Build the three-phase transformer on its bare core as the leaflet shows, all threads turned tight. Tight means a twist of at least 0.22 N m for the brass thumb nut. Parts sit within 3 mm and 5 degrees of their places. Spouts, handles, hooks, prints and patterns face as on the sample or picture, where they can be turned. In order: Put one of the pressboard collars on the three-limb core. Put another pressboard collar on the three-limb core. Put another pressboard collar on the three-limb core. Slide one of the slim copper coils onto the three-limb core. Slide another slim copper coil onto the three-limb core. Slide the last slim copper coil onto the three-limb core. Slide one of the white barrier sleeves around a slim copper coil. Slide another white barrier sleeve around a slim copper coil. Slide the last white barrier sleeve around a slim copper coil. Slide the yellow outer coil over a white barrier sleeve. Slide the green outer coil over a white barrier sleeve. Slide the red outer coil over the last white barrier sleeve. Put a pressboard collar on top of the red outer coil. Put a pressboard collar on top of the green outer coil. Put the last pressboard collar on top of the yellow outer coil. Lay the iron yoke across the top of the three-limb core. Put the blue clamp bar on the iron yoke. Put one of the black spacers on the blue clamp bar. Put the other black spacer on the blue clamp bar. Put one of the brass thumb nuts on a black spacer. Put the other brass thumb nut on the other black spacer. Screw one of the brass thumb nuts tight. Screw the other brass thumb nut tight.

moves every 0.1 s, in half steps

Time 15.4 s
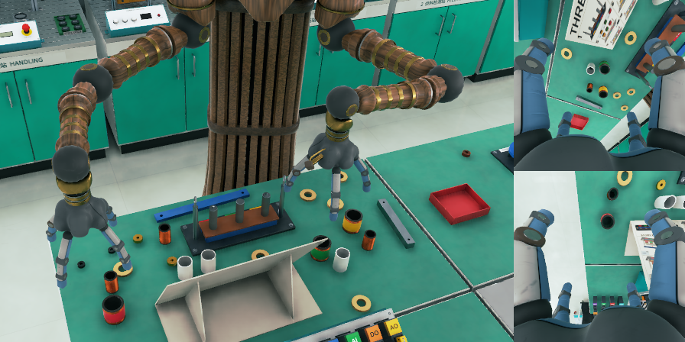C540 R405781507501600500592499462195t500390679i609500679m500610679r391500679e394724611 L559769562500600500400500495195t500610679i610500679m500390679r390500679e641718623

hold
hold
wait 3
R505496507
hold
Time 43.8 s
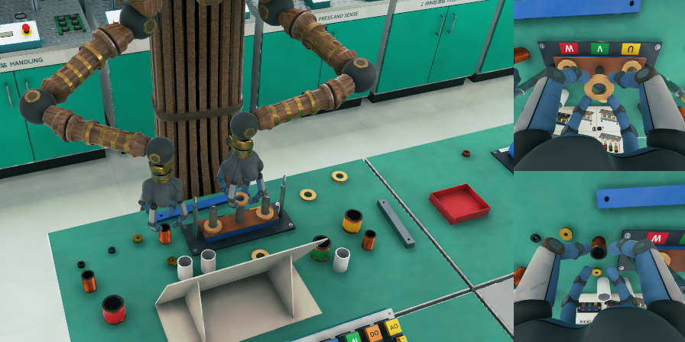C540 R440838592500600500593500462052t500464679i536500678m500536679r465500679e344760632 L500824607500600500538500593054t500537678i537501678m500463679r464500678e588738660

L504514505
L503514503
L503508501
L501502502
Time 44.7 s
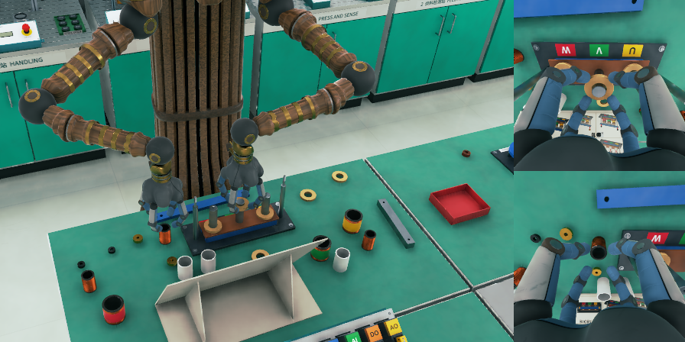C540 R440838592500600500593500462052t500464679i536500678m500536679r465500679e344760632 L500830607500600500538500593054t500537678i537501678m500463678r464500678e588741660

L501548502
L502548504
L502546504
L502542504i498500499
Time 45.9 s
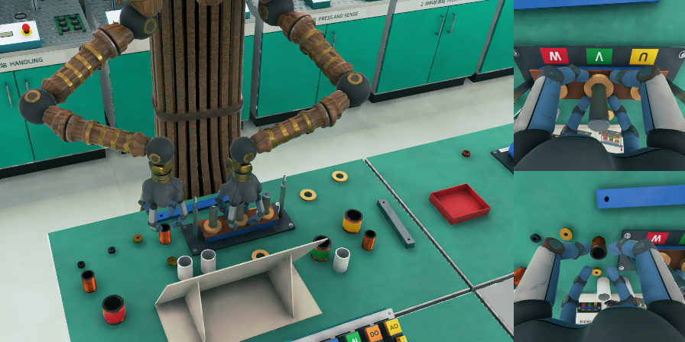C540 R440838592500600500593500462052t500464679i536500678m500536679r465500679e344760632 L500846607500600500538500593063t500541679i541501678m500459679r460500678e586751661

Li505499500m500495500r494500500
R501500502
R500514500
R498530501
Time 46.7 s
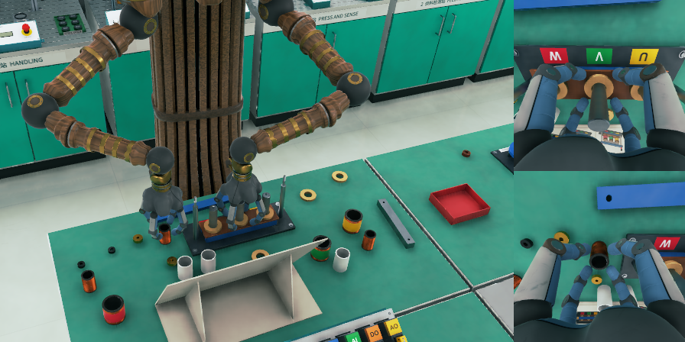C540 R440847591500600500593500462046t500467679i534500679m500533679r467500679e345765633 L500847607500600500538500593073t500546679i546500678m500454679r454500678e586751661

R501512502t500502499i497500499m500496498r504500498
Rt500505498i492500497m500491496r509500496
Rt500507496i489500495m500488494r511500494
Rt500509496i487500494m500487494r513500494
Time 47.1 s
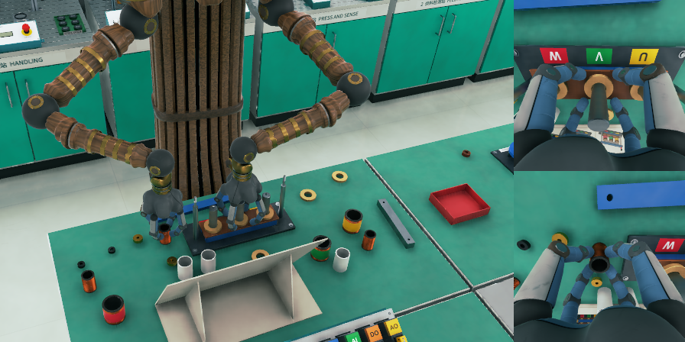C540 R440849591500600500593500462033t500473678i527500677m500526677r474500677e345766633 L500846607500600500538500593073t500546679i546500678m500454679r454500678e586751661

Rm500487494r513500494
hold
R501494502 L501494502
R501476502t500506498i490500496m500490496r510500496 L501476502
R501452502t500505498i492500497m500491497r509500497 L502454504
R501424502t500506497i490500496m500490496r510500496 L502426504
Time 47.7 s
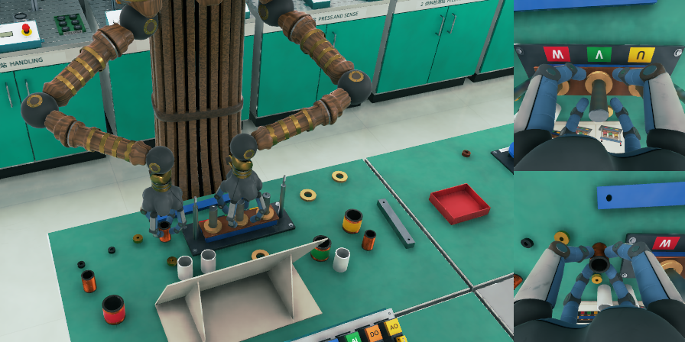C540 R440846591500600500593500462033t500473678i527500678m500526678r474500678e345764633 L500843607500600500538500593073t500546679i546500678m500454679r454500678e587748661

R502402504t500507497i489500495m500489495r511501495e496452486 L501404502e508456499
R507390510t500508496i488500494m500487494r513501494e499444483 L503398503500492500500e508454499
R515390520e505448481 L507404501500484500500t500498500i498500500m500502500r502500500e509456500
R525398533e512452477 L523420497500476500500t500492500i493500500m500508500r508500500
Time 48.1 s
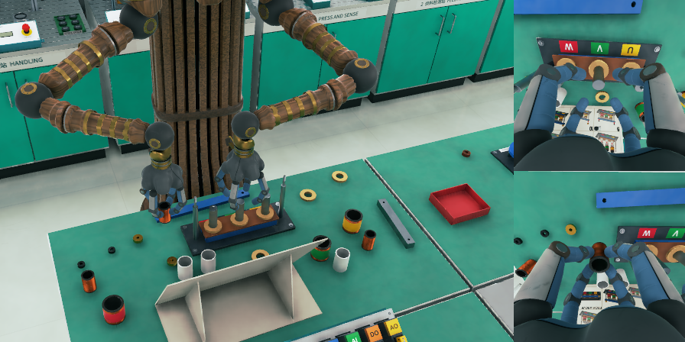C540 R441823593500600500593500462033t500473678i527500678m500526678r474500678e343753630 L501821607500600500532500595072t500546679i546500678m500454679r454500678e589737661

R536406543e521456473 L540436491500468500500t500499500i499500500m500502500r501500500
R551420552e537468469 L560454487500464500500t500497499i495500499m500505499r504500499
R563436553e547476464 L578470483502464499500t500497500i497500500m500503500r503500500
R570460546e559486461 L591486480500464500500m500504500
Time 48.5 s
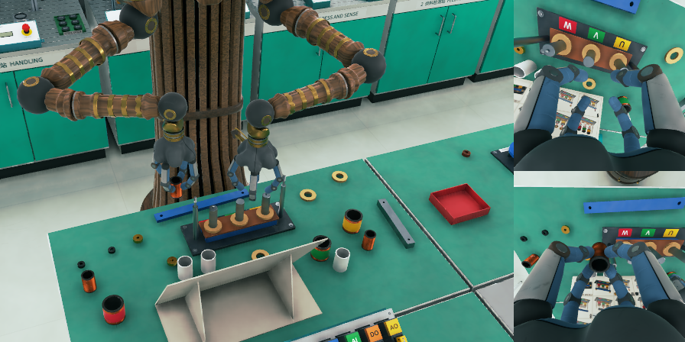C540 R451805603500600499593500462033t500473678i527500678m500526678r474500678e350745624 L513810604500600500507500600061t500541678i541500678m500460678r459500678e596731666

R573480531e567492460 L602498479500464500500t500497501i497500501m500504501r503500501
R576498515e573502462 L607508479500464500500t500497500i496500500m500503500r504500500
R575514498e574508465 L607516479500468500500t500497499i496500499m500504499r504500499
R573526477e568512470 L607522479500470500500t500498500i498500500m500501500r502500500
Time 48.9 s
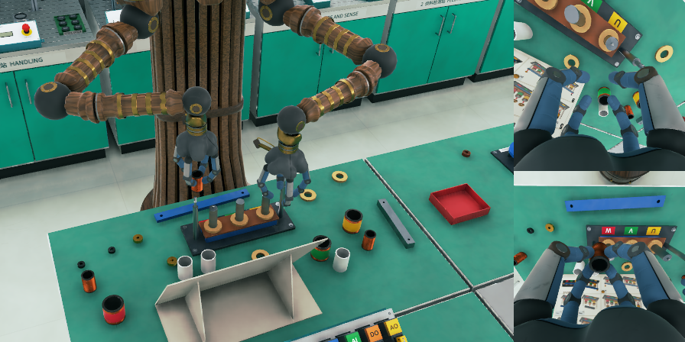C540 R465804607499600500593500462033t500473678i527500678m500526678r474500678e364744616 L532811599500600500483500599054t500537679i537500679m500463679r463500679e606732675

R567532464e566516476 L605528480499472498500t500498499i497500499m500503499r503500499
R550528465e552518484 L604530483499472498500i497500499m500504499r503500499
R530520474e531510491 L602532484497472499500t500501500i500500501m500499500r500500501
R511510486 L601534486497472499500t500501501m500498501
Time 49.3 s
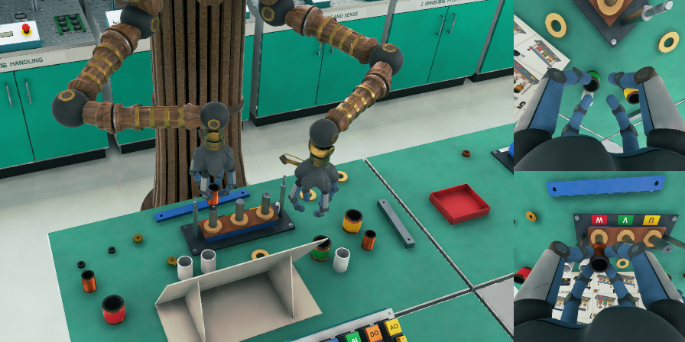C540 R479811599499600501593501462033t500473678i527500678m500526678r474500678e376746612 L558819594500600500460500592049t500535678i534500678m500466678r466500678e613736683

L600534489499472498500t500501501r498500501
L600536489499472498500
L601538491499470498500
L602540494500468500500
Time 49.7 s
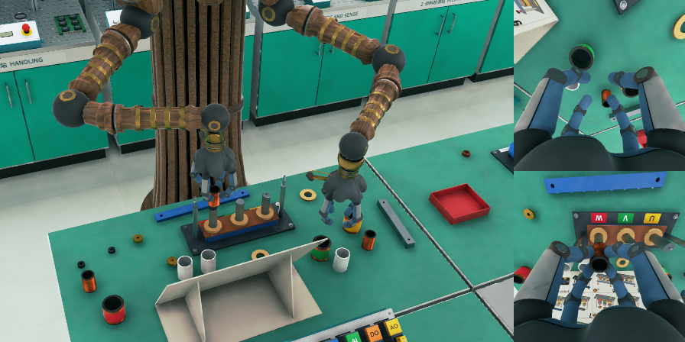C540 R479812598500600500593500462033t500473678i527500678m500526678r474500678e376747612 L581827591500600500441500581052t500536679i536500679m500464679r464500679e616740688

R501498502i488501494m500487493r513500493 L601540497497466499500
L593536503497466499500
L583530510499466498500
L563522514499470498500
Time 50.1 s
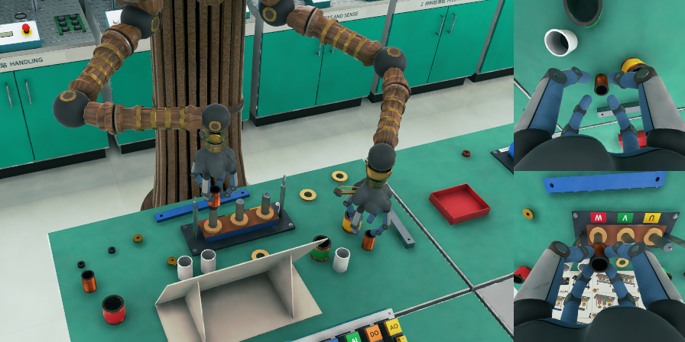C540 R480812598500600500593500462033t500473678i527500678m500526678r475500678e376747612 L602836591499600500422499563052t500536679i536500679m500464679r464500679e619744693

L540514515499476498500
L520504511499486498500
hold
hold
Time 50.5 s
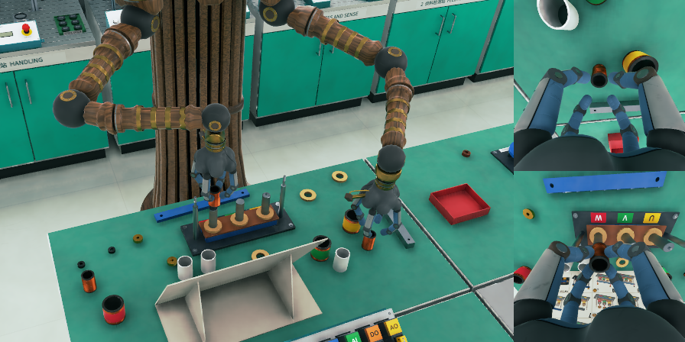C540 R479812598500600500593500462033t500473678i527500678m500526678r475500678e376747612 L608838593500600500415500553052t500536679i536500679m500464679r464500679e620745696

hold
hold
hold
R496496502 L496498502
L496496500
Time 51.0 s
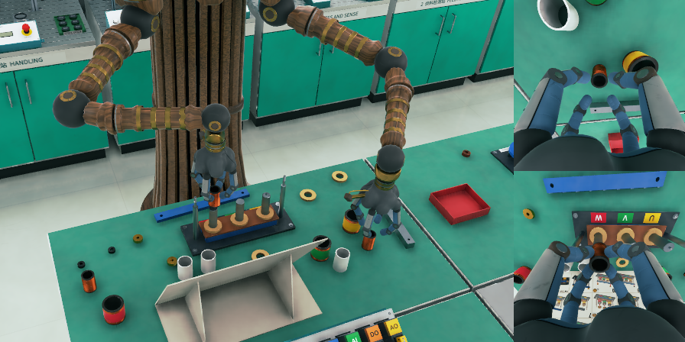C540 R479812598500600500593500462033t500473678i527500678m500526678r475500678e376747612 L608838593500600500415500553052t500536679i536500679m500464679r464500679e620745695

R496498502
hold
L497498503
hold
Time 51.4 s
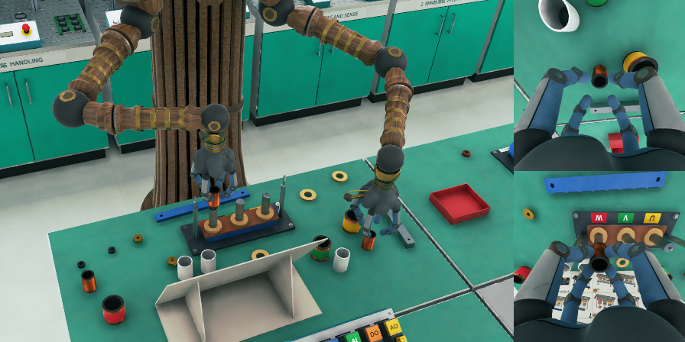C540 R479812598500600500593500462033t500473678i527500678m500526678r475500678e376747612 L607838593500600500416500553052t500536679i536500679m500464679r464500679e620745695

R498502501 L499498503
R497512497
R497516497
R497514499
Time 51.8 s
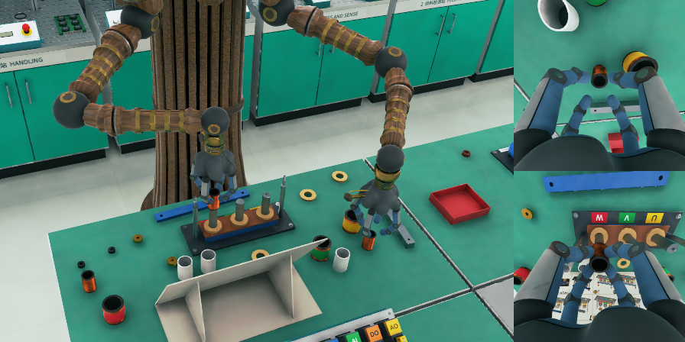C540 R479814598500600500593500462033t500473678i527500678m500526678r475500678e376748612 L607838593500600500415500553052t500536679i536500679m500464679r464500679e620745695

R498510501
R498510501
R497508503
hold
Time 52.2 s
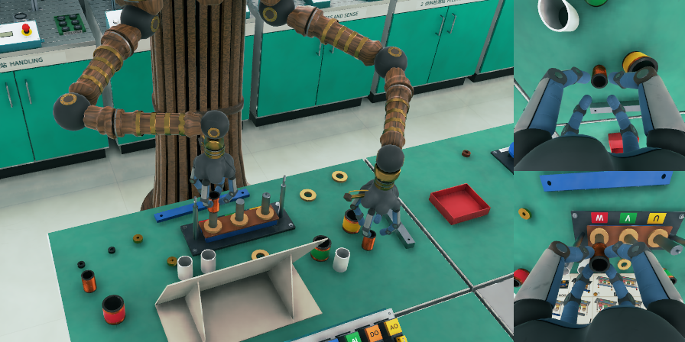C540 R479817597500600500593500462033t500473678i527500678m500526678r475500678e375750612 L607838593500600500415500553052t500536679i536500679m500464679r464500679e620745695

hold
hold
R498514501 L499514503e492518491
R498532501 L497530503e489530490
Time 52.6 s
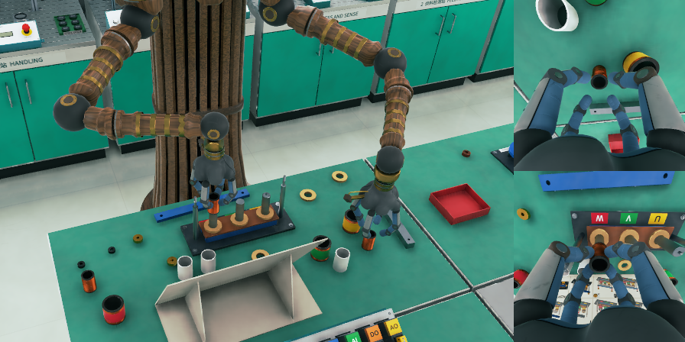C540 R479818598500600500593500462033t500473678i527500678m500526678r475500678e375751613 L607839593500600500415500553052t500536679i536500679m500464679r464500679e620746695

R498542501 L497540503
R498540501 L499538503t500498500i496500500m500503500r503500500
R499542503 L499532503t500492500i491500500m500508500r509500500
R499540503e506522504 L499520503t500493500i495500499m500506500r506500500
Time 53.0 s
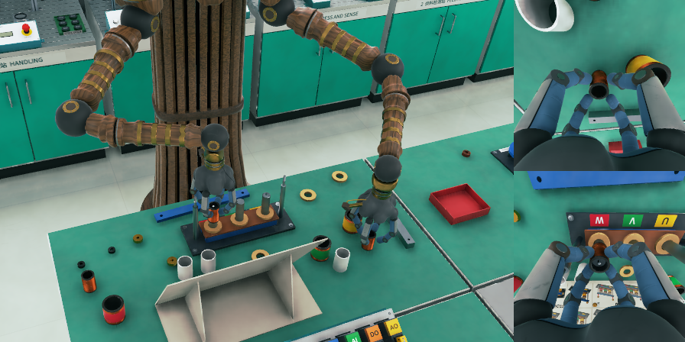C540 R479830598500600500593500462033t500473678i527500678m500526678r475500678e376756614 L607848593500600500415500553043t500531679i531500679m500469679r469500679e619751695

R498536501e503514503 L498512501t500496498i493500497m500506497r506500497
R498530501t500506498i491501496m500491496r509500496e503514503 L498504501t500499500i497500500m500502500r503500500
R499518503t500502499i497501499m500497499r503500499e505514502 Lt500496501i501500501m500504501r504500501
R499506503t500499500i501500500m500501500r499500500e503508501 L499498503t500498501m500498501r498500501
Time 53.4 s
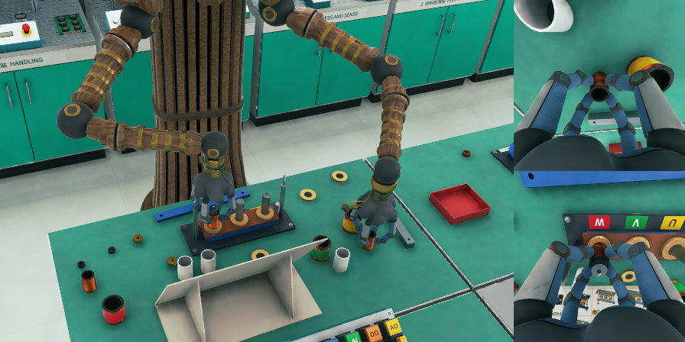C540 R479835597500600500593500462034t500472678i528500678m500526678r474500678e376759614 L607849593500600500416500553036t500528679i529500679m500472679r472500679e618752695

Ri501500500m500501500r499500500e502500499 Lt500500499i499500500m500501500r501500500
Rt500498500i502500500m500502500r499500500 Lt500497498i493500497m500507497r507500497
Rt500498500i502500500m500502500r498500500 Lt500493496i487500494m500513494r513500494
Rt500494500i506500500m500507500r493500500 Lt500493497i489500495m500511495r510500495
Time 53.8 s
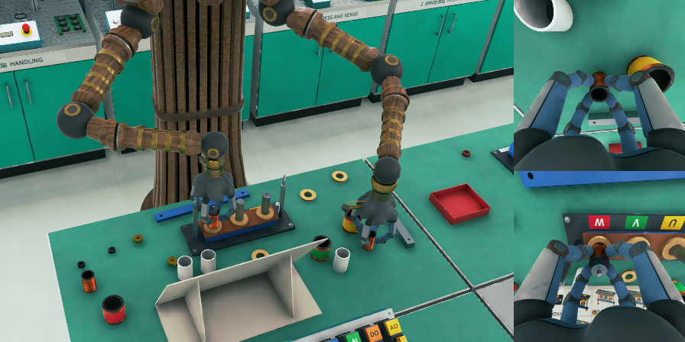C540 R479835597500600500593500462039t500470678i530500678m500529678r472500678e376759614 L607849593500600500416500553034t500527678i527500678m500473678r474500678e618752695

Rt500494500i506500500m500507500r492500500
Ri505500501m500506501 Lm499509496
R498492501t500498501i503500501r496500501
R498474501m500502501
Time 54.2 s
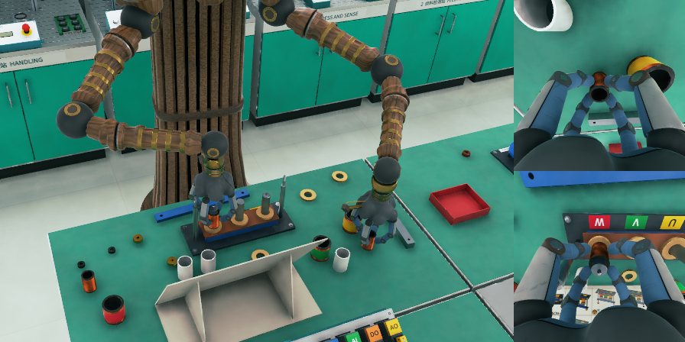C540 R479834597500600500593500462051t500464679i535500679m500535679r464500679e376759614 L607849593500600500415500553033t500527678i527500678m500473678r474500678e618752695

R499452503t500499500 L496490502500504500500
R497426503m500501500 L494476501500512500500
R494408501e501452488 L487462501500520500500
R487402495e493444490 L474450500500528500500m499510495r511499495
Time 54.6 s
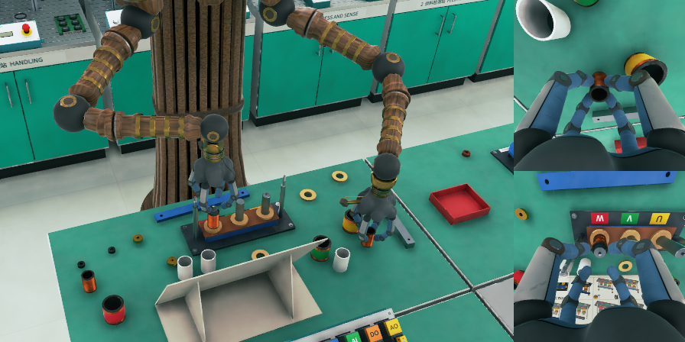C540 R478818597500600500593500462053t500464679i536500679m500536679r464500679e375752613 L605844593500600500422500563033t500527678i527500678m500473678r474500678e619750695

R478408490e487450495 L461446500500532500500t500493497i488499495m499512495r512499495
R465424480e477460502 L445446498500534500500t500491496i486499494m499514494r514500494
R453442473 L431446497500534500500m499514493
R437462462 L421446500500534500500r514500493
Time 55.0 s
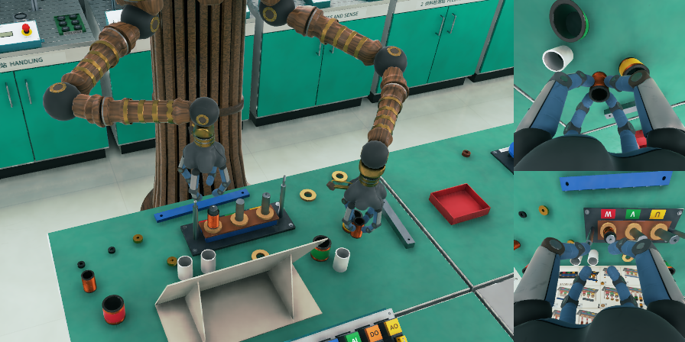C540 R470802592500600500593500462053t500464679i536500679m500536679r464500679e369742613 L593833592500600499441501580033t500526678i526500678m500474678r474500679e619744693

R426480456 L413448501500534500500m500514493
R417496449e443494525 L409448501500532500500r514499493
R411512447 L408452503503530501500
R411522445 L408456505503530501500
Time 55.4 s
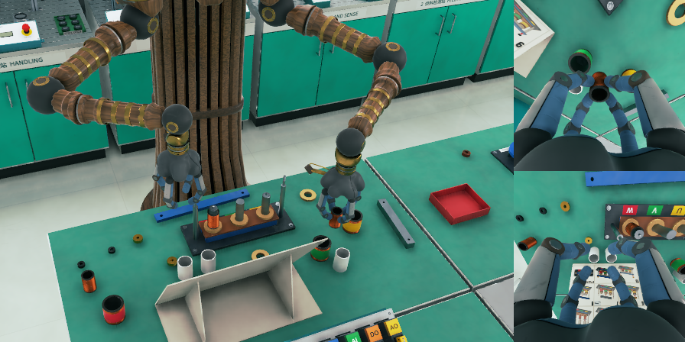C540 R455802582500600500593500462053t500464679i536500679m500536679r464500679e357741619 L576824593501600500459500591033t500526678i526500678m500474678r474500678e617738688

R416530447 L405458507501530502500
R417536449e461512526 L405460513500530500500
R417540451498502501500e467510523 L406464515500530500500
R417542451 L406468519501532502500
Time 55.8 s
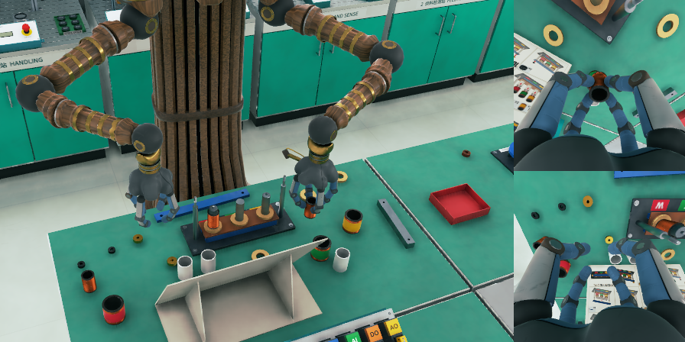C540 R434811569500600500592500462053t500464679i536500679m500536679r464500679e347744625 L553815595501600500484500599033t500526678i526500678m500474678r474500678e612733682

R419544450 L406470524501532502500
R422546451e492516508 L409474527500532500500e473498468
R423546453 L414478533500534500500
R423546453 L421486543501534502500
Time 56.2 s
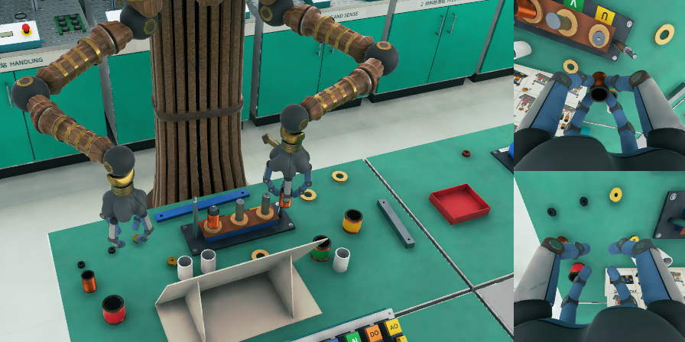C540 R416822558500600501592500462053t500464679i536500679m500536679r464500679e342748630 L533810601501600499510501600033t500526678i526500678m500474678r474500678e607731676

R423548453 L432490549501534502500
R424548452e500516504 L443500555501534502500
R425546454e504516500 L457506556501532502500
R428542455e506514499 L475508548501524502500
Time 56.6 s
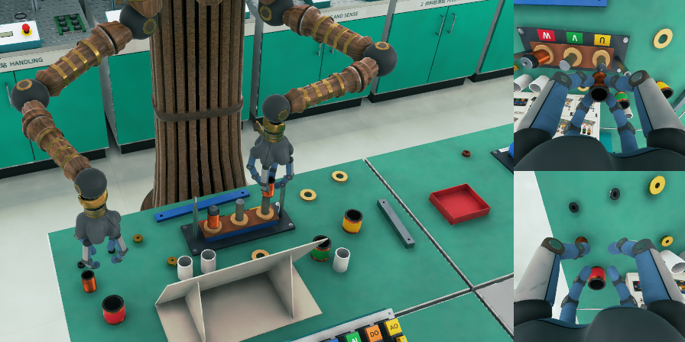C540 R401832548500600501592500462053t500464679i536500679m500536679r464500679e340753633 L522811611500600499532501595033t500526678i526500678m500474678r474500678e605730674

R437536460 L489506535502516499500
R451522469 L497502519
R470510481 L501498508501502502500
R488500492
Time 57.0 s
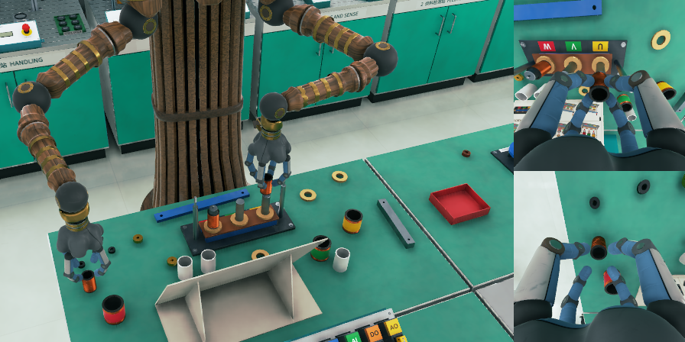C540 R390838541500600501592500462053t500464679i536500679m500536679r464500679e341755633 L520812615500600500539500592033t500526678i526500678m500474678r474500678e606731675

L502498504
hold
R502498504
hold
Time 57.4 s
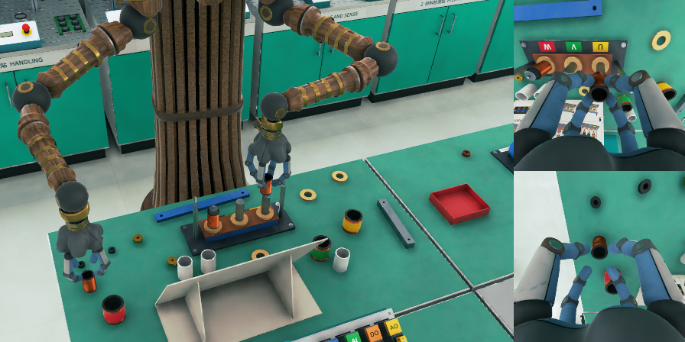C540 R389838540500600500592500462053t500464679i536500679m500536679r464500679e340755633 L520812616500600500538500592033t500526678i526500678m500474678r474500678e606731675

hold
R503496503 L505498502
hold
R503496503
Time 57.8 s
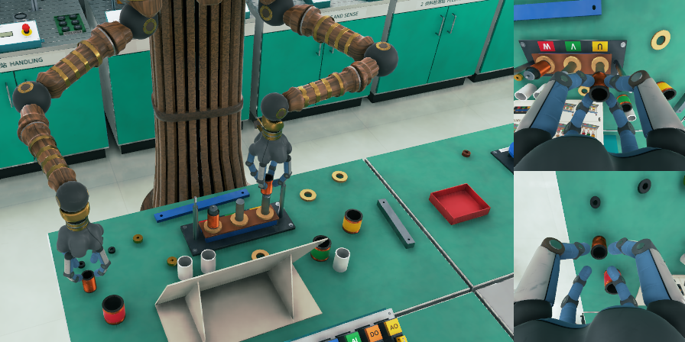C540 R389838540500600500592500462053t500464679i536500679m500536679r464500679e341755633 L521812616500600500538500592033t500526678i526500678m500474678r474500678e606731675

hold
hold
R502498504 L503508503
L505516502
L503516503
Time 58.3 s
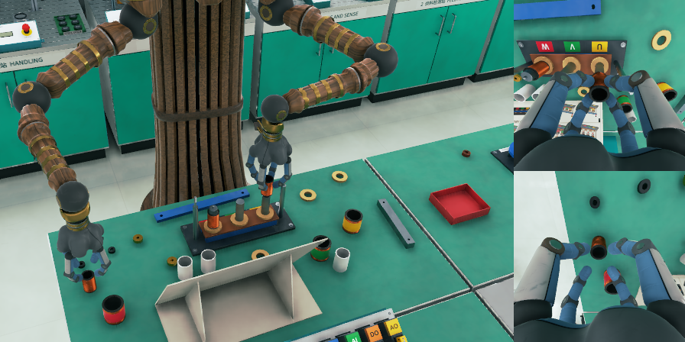C540 R390838540500600500592500462053t500464679i536500679m500536679r464500679e341755633 L521814616500600500538500592033t500526678i526500678m500474678r474500678e607732676

L501512502
L501512502
L502510504
L502504504
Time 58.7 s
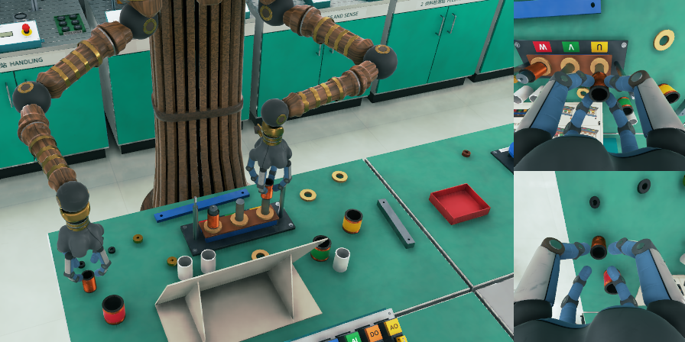C540 R390838540500600500592500462053t500464679i536500679m500536679r464500679e341755633 L521817615500600500538500592033t500526678i526500678m500474678r474500678e606734676

Lt500492496m498514493r514500493
hold
hold
R501514502 L501516502
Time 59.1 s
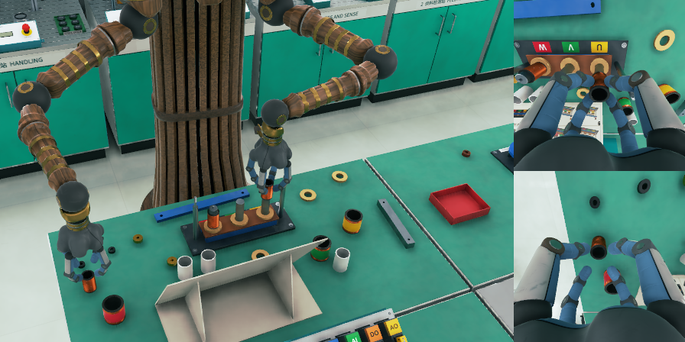C540 R390838540500600500592500462053t500464679i536500679m500536679r464500679e341755633 L521817615500600500538500592033t500526678i526500678m500474678r474501678e607734676

R499530503 L501532502
R499538503 L502540504
R501536502t500502500i497500500m500497500r503500500e515518494 L502540504
R502530504t500508500i492500500m500491500r509500500e511510495 L502542504
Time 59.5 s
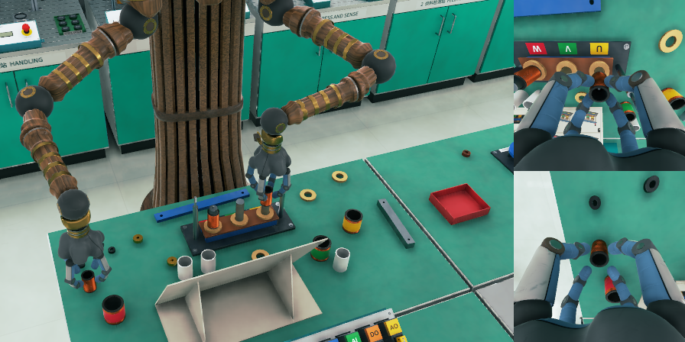C540 R389846540500600500592500462052t500464679i535500679m500536679r464500679e342759633 L521826616500600500538500592033t500526678i526500678m500474678r474501678e606738675

R502520504t500511500i489500500m500488500r512500500 L501542502
R501510502t500501500i497500499m500497499r503500499 L501536502
R503504501t500504498i492500497m500492497r508500497 L501530502t500494497i490500495m500511495r510499495
Rt500507496i489500494m500489494r511500494 L502518504t500498499i497500498m500504498r504500498
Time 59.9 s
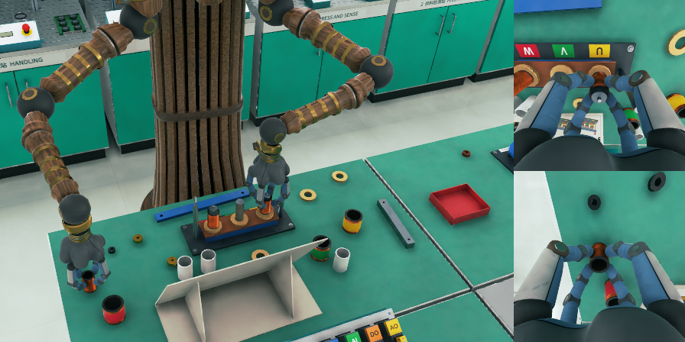C540 R389849540500600500592500462037t500471678i528500678m500527678r472500678e343760633 L521835615500600500538500592033t500527678i526500678m500474678r474501678e605743675

Rt500510496i486500494m500486494r514500494 L502506504t500501500i501500500m500499500r499500500e498514501
Ri486500494r514501494 Lt500501500i501500500m500499500r499500500
Lt500502500i502500500m500498500r498500500
Lt500502500i502500500m500498500r498500500
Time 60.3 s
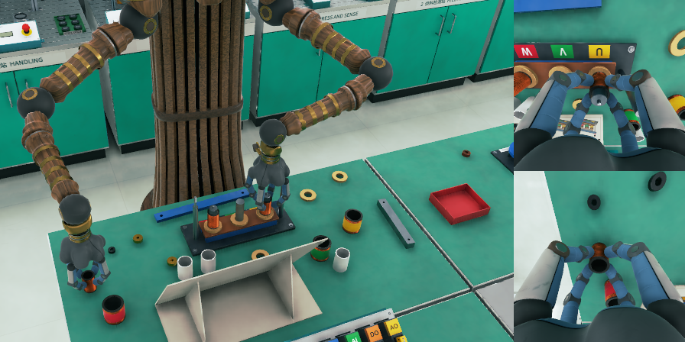C540 R390849540500600500592500462033t500473678i526500678m500526678r474499678e343760633 L521835615500600500538500592037t500528678i528500678m500472679r472501679e605744675

Lt500506500i506500500m500494500r493500500
Lt500506500i507500500m500493500r492500500
Lt500505500m500494500
R502492504 L501492502
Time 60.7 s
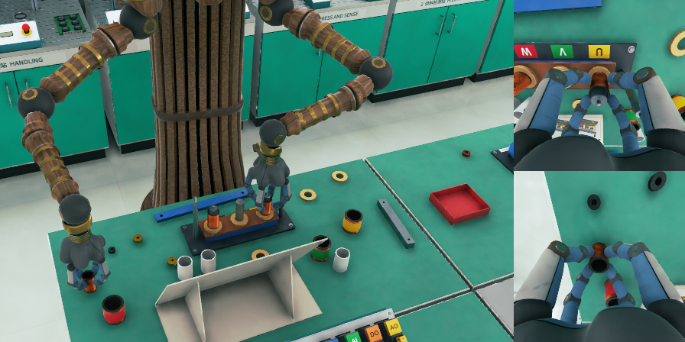C540 R390849540500600500592500462033t500473678i526500678m500526678r474499678e343760633 L521836615500600500538500592048t500534678i534500678m500466678r465501678e605745675

R509478505 L501474502
R520460506 L502452504
R543444514 L502434504500498500500
R563438520 L502426499500494500500t500504500i504500500m500496500r497499500
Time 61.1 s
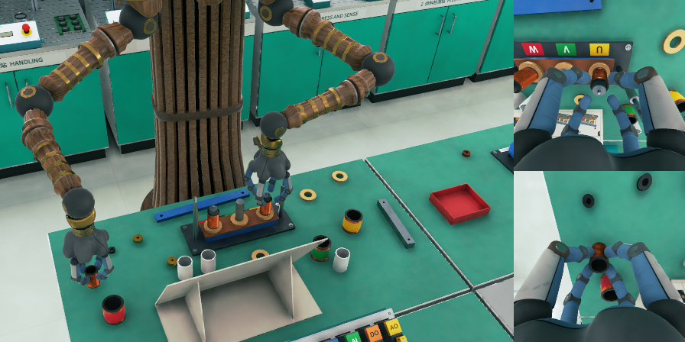C540 R394842542500600500592500461033t500473678i526500678m500526678r474499678e342757632 L521827615500600500538500593052t500536678i536500678m500464678r463501679e606739676

R580438524e522476475 L503434488500486500500
R586442526e526476474 L509444470500480500500
R587446529e526478475 L518452446500476500500r499500500
R591450532e532482473 L530462428500476500500
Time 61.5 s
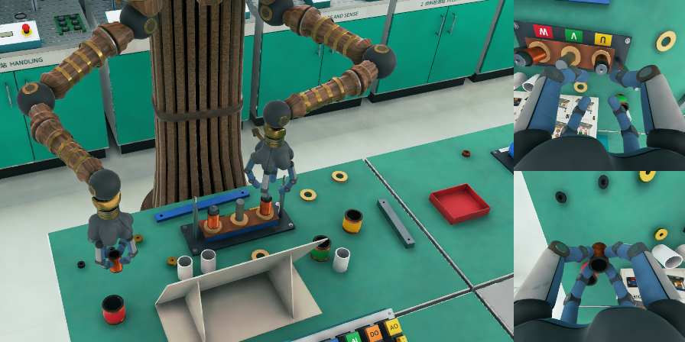C540 R412830547500600499592500462033t500473678i526500678m500526678r474499678e346752628 L523814608500600500525500597059t500540678i540500679m500460679r461500679e605732674

R591452532e537484471 L545474419500476500500
R592454536e540490472 L561490419500478500500
R592458540e542488471 L572506425500480500500
R591462543e541488473 L580520432497482499500
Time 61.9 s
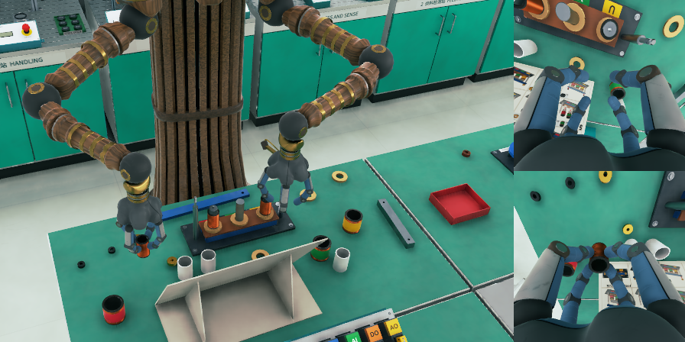C540 R429822553500600499592500462033t500473678i526500678m500526678r474499678e352749623 L533811593500600501510499599060t500540678i540500679m500460679r461500679e602731671

R591462543e548488470 L585530439497484499500
R590464546e549492472 L589538448497486499500
R590470550e552494473 L590544456497488499500
R591474552e554496474 L591548464497488499500
